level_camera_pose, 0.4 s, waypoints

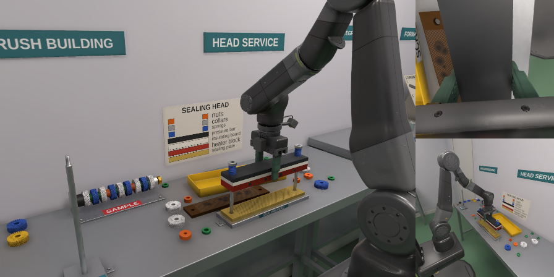R 179 382 865, 0 100 0, 54 0 -84, 58. Base. Camera 1283, 0 30 95, 100 0 0
R545596466500600500554500416058 B500500500

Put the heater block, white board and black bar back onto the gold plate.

R545603466500600500554500416048
